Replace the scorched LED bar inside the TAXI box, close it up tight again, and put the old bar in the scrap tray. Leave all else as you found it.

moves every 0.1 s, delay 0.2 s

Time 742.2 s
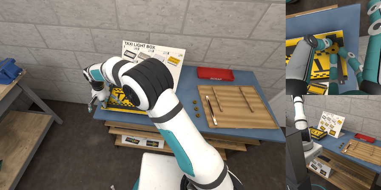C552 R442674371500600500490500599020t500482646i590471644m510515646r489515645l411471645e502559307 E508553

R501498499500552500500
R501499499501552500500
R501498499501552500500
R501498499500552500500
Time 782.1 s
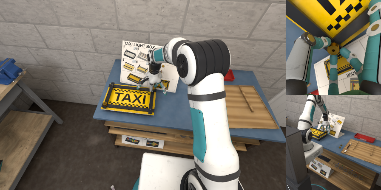C552 R516674400500600500510500599029t500478646i593470644m514518646r487519646l410471645e535553319 E508553

R501499499500451500500i512496492m500501501r499500501l487495492
R501499499500451500500i510496492l488496491
R501499499500451500500t500499500i508497493l490497492
R501498499500454500500i504499496l493498494
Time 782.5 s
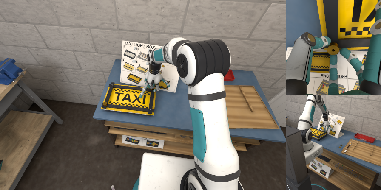C552 R516674401500600500442500581030t500477647i607465635m514519647r486519647l395466636e535553319 E508553

R501498499500471500500l496498496
R501499499500489500500i506498494l498499498
hold
Rl499500499
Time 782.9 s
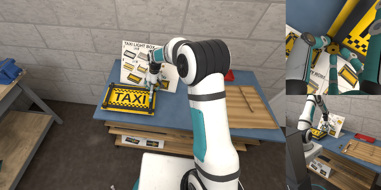C552 R516674401500600500412500548031t500476647i608465634m514519647r486519647l388464630e535553319 E508553

Rt500502500i504499496m499498500r502498500
Rt500505500i503499497m497495500r504495500
R500498498501501500500
R500498498501503500500t500505500m497496499r503496499
R501499498500505500500t500503498m498498498r503496497
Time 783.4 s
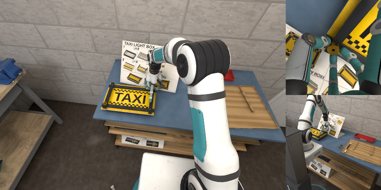C552 R517674401500600500412500548025t500480647i609465632m512516647r488516647l388464629e535552318 E508553

R501499499500510501500t500507495i501500499m496495496r505493495l504501504
R501499499500517501500t500510494i497501503m494493495r507490494l506502505
R501498499500532500500t500509495i495502504r506491495l506502505
R501498499500545500500i494502504l506502505
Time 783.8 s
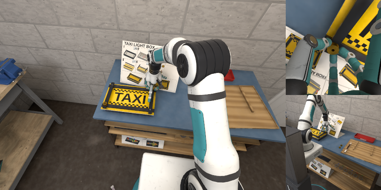C552 R516674400500600500419500558022t500481646i609465633m511514646r489516647l389464631e535552318 E508553

R501498499500550500500t500510495i495501504m493493496r507489494l506502505
R501498498500552500500t500512493i493502504m492492494r508488492l506502505
R501498498500552500500t500513493i493502504m491491494r508487492l506502504
R501498498500552501500i498501501l505502503
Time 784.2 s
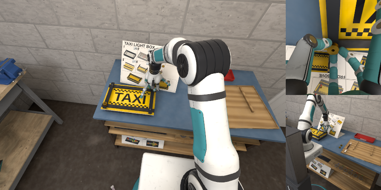C552 R516674400500600500470500595021t500482645i603467638m512514646r490516647l397466637e535552318 E508553

R501498498500552501500i503499498l504501502
R501498498500552500500l505501503
R501498498500552500500m490491493l505502503
R501498498500552500500
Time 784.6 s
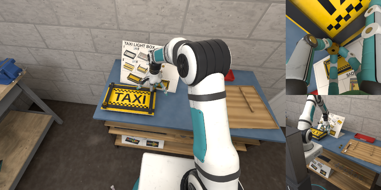C552 R516674400500600500545500589021t500482645i595469643m512514646r490516647l403468641e535552318 E508553

R501498498500552500500
R501498498500551500500m489492493l502500501
R501498498500542500500
R501498498500522500500
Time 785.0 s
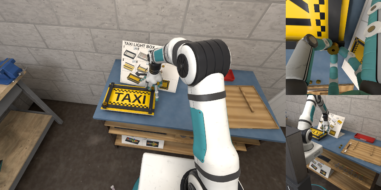C552 R517674400500600500595500533021t500482645i597468642m512514646r490516647l407470644e535552318 E508553

hold
hold
R500498498500498501500t500510495m491494495r506489494
R500498498500493501500t500504498i501500500m497498498r502496498
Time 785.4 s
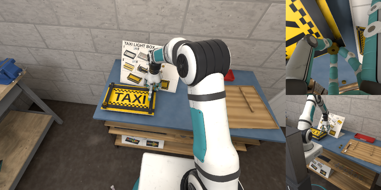C552 R517674400500600500600500504021t500482645i597468642m512514646r490516647l408470644e535553318 E508553

R501498498500477500500t500499500m501500500r500501500
R501498498500460500500
R500498498500452500500t500499500m501500500r500501500
R500499499500450500500i499500501
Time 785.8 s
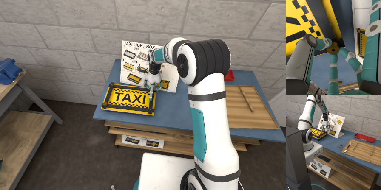C552 R516674400500600500596500527023t500481646i598469642m512516647r489516647l408470644e535552318 E508553

R500499499500450500500t500497500i500500501m501501499r498502500l499500499
R501499499500451500500t500498500i500499500r499502499
R501499499500451500500t500499500i501500500m501502499r499502499
R501499499500451500500i504499497r499502500l494498497
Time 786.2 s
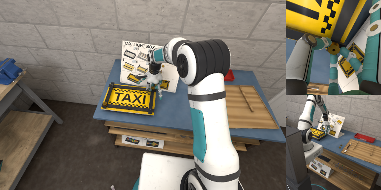C552 R516674400500600500553500585027t500479646i598468641m514517646r488518647l408470644e535552318 E508553

R501499499500451500500t500499500i506498496m500501500r499501500l487496492
R501498499500451500500i511496491m500501501r499500500l486495491
R501498499500450500500t500499501i509497493l489496491
R501499499500450500500t500499501l492497493
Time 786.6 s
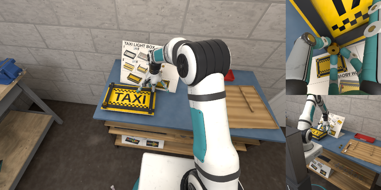C552 R516674400500600500484500599030t500478646i600468640m514518646r487520647l399467639e535552318 E508553

R501499499500451500500l494498495
R501499499500455500500i504499497
R501499499500471500500i504499497
Ri504499496
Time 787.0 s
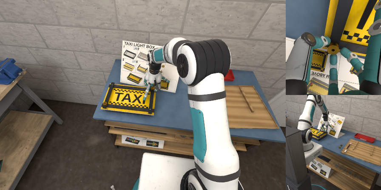C552 R516674400500600500422500563031t500477647i606466635m514519647r486519647l388463630e535552319 E508553

Ri504499496
hold
Rt500502500i505498495m498499500r501498500
Rt500505500m496496500r503496500
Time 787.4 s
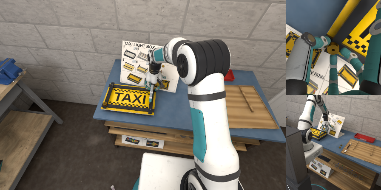C552 R516674400500600500413500549031t500477647i608465634m514519647r486519647l388463630e535553319 E508553

Rt500506500
R500499499500502500500t500505500m497495500r503496500
R500499499500505500500t500503498i503499497m499497498r501498498
R501499499501510500500t500509494i501500499m496494495r504494495l502501502
R501499499501518500500t500514491i498501502m493491493r507490493l505502505
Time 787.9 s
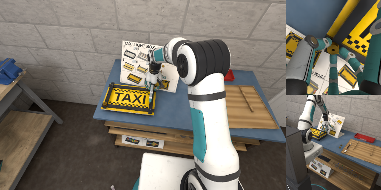C552 R516674401500600500414500550023t500481648i609465632m511516647r489516647l388463630e535553319 E508553

R501498499500533501500t500514492i495501504m492491494l506502506
R501498499500546501500i495501504m492491494r506489494l506502505
R501498499500553500500i495502504l507503506
R500498499500554500500i496502503l505502504
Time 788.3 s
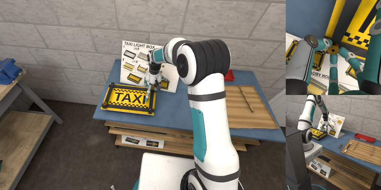C552 R516674400500600500438500578021t500483646i605466636m511515646r490516646l393465634e535553319 E508553

R501498499500554500500i497501502l503501502
R501498499500555500500
R501498498500555500500i497501502m492491494
R501498498501554500500i496501502l502501501
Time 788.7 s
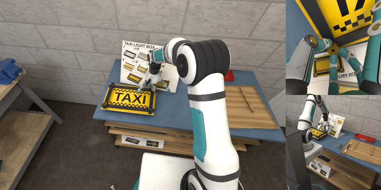C552 R516674400500600500513500599021t500483646i600468640m511515646r490516646l400468640e535553319 E508553

R501498498501554500500l503501502
R501498498500554501500i497501502l504501502
R501498498500554501500i496501502l504501502
R501498498500551500500
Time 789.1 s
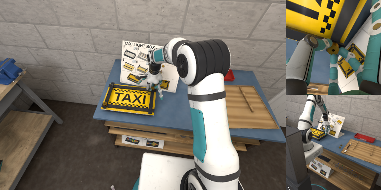C552 R516674400500600500580499559021t500483646i596469642m511515646r490516646l402468641e535552318 E508553

R501498498500532500500i498501501m491491493l504501502
R501498498500512500500i498501501l504501502
hold
hold
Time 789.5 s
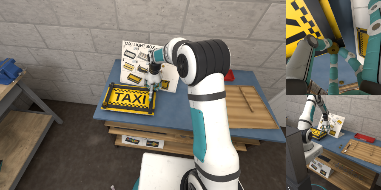C552 R516674400500600500600500505021t500483646i593470644m511515646r490516646l407470643e535552318 E508553

R501498498500497500500t500510495m493493495r504492496
R501497498500493500500t500503499m498498499r501497499
R501497498500477500500t500499500i501500500m501500500r500501500l499500500
R501498498500460500500
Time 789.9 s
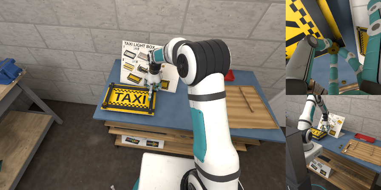C552 R517674400500600500600500507021t500482646i591470644m511515646r490516646l409470644e535552318 E508553

R500498498500451500500t500500499m500500499r500501499
R500499499500450500500t500500499m500500499
R500499499500451500500t500498500m501501500r499502500
R501499499500451500500t500498500m501501499
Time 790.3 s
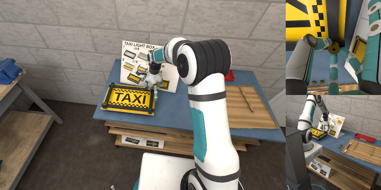C552 R516673400500600500580500560025t500481646i593470644m512517646r489517646l408470644e535552318 E508553

R501499499500451500500r499501500
R501499499500451500500t500499500i503499498m500501500l497499498
R501499499500451500500t500498500i509497494l490497494
R501499499500451500500i514495490m501501501r499500501l485495490
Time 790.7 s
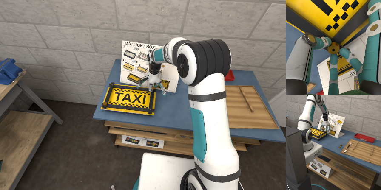C552 R516674400500600500520500598028t500479646i593470644m513518645r488519646l408470644e535552318 E508553

R501499499500451500500t500499501i515495489l486495490
R501499499500451500500t500499501i511496491l490497491
R501499499500451500500i507498494r499500500l496499496
R501499499500454500500l496499496
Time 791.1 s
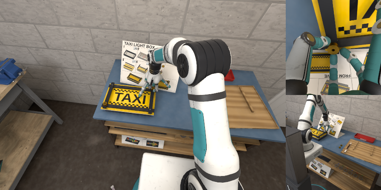C552 R516674400500600500449500586030t500477646i608465634m514519646r487519647l393465634e535552318 E508553

R501499499500471500500l495498495
R501499499500489500500
hold
hold
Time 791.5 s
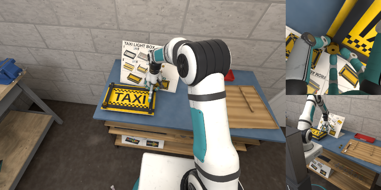C552 R516674400500600500413500549031t500477647i612464630m514519646r486519647l392465634e535553319 E508553

Rl498499498
hold
R501498498
hold
Rl496499496
hold
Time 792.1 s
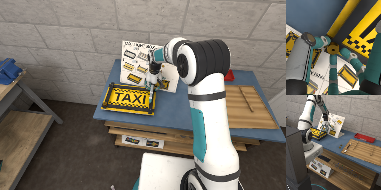C552 R517674400500600500412500548031t500477647i612464630m514519646r486519647l392464633e535552318 E508553

Rl497499498
hold
Rt500504500m498498500r502497500l496499496
R501499499501501500500t500505500m497496500r503496500
R501499500501502500500t500506500r503496500
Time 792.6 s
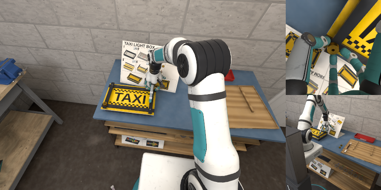C552 R517674400500600500412500548030t500477647i612464630m514519646r486519647l389464631e535552318 E508553

R501499499500503500500m497496500r502498500
R501499499500507500500t500504498m498498499r502497498
R500499499500513500500t500509494i496501504m496494495r505493495l504501504
R500500499500525500500t500514491i494502505m493490492r507488492l506502505
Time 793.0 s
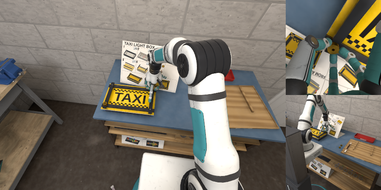C552 R517673400500600500415500553023t500482647i612464630m512516647r489517647l387463629e535552318 E508553

R501499500500540500500i494502505m492491493l506502505
R501498499500550500500t500514492i494502505l506502505
R501498499500554501500i494502505r506489494l506502505
R501498499501555501500i494502505m493491495l506502505
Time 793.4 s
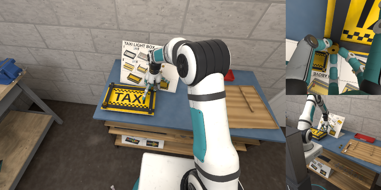C552 R517674400500600500454500589020t500483646i606466635m511515645r489516646l394465635e535553319 E508553

R501498499500555500500i494502504l506502504
R501498499500554500500i497501502l506502504
R501499499500554500500
R501498499500554500500i497501502l505502503
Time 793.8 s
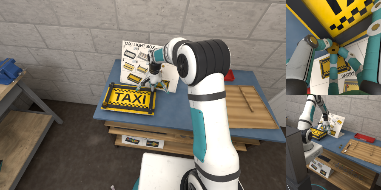C552 R517674401500600500533500594021t500483646i599468641m511515646r489516646l401468640e535553319 E508553

R501498499500555500500
R501499499501555500500
R501499499501554500500i499500500l502501501
R501498499500542501500
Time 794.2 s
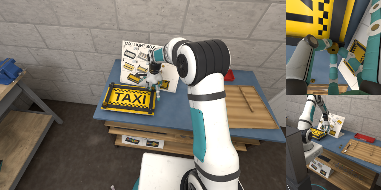C552 R516674401500600500591500541020t500483646i596469642m511515646r489515646l406470643e535553319 E508553

R501498499500521501500i499500500m492491494l502500501
Ri497501502l502500501
hold
hold
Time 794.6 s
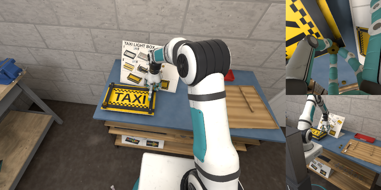C552 R516674401500600500600500504020t500483646i595469643m511515646r489515646l408470644e535553319 E508553

R501498498500498500500t500507496i499500500m496495497r503494497
R501498498500493500500t500499500i502499499m500499500r501500500l499500500
R501498498500477500500m500501500r500501500
R501498499500461500500m500501500r500501500
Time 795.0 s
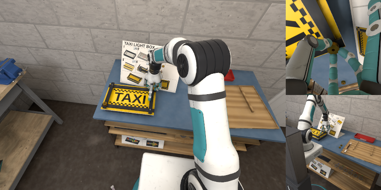C552 R517674401500600500600500509022t500481646i593470644m511515646r489516646l408470644e535552318 E508553

R501499499500453500500t500500499m501500500r499501500
R501499499500451500500t500499499m501500499l501500500
R501499499500451500500t500498499m502501499r499502499
R501499499500451500500t500498500
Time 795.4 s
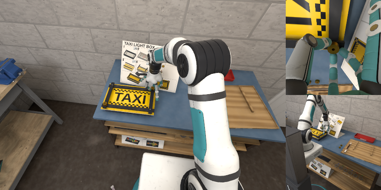C552 R517674401500600500575500566025t500480646i595469643m512517646r488517646l408470644e535552319 E508553

R501499499500451500500m501501500r499501500
R500499499500451500500t500499501i507498495l490497494
R500499499500451500500t500499501i511497492m501501501r499501501l487496492
R501499498500450500500t500499501i512496491l487496491
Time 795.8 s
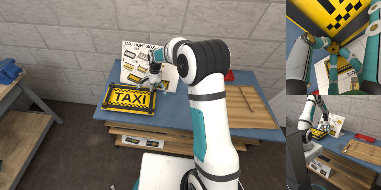C552 R517674401500600500512500599028t500478646i596468642m513518646r487518646l406469643e535553319 E508553

R501499498500451500500t500499500i510497492l490497492
R501499499501451500500i507498494m500501500l492497493
R501499499501451500500i505498496l494498494
R501499499500454500500i503499497l496499496
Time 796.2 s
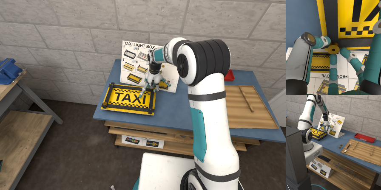C552 R516674401500600500442500582030t500477646i610464632m514518646r486519646l392465633e535552319 E508553

R501499499500471500500
Ri501500499
R501498499500499500500
Ri503499498
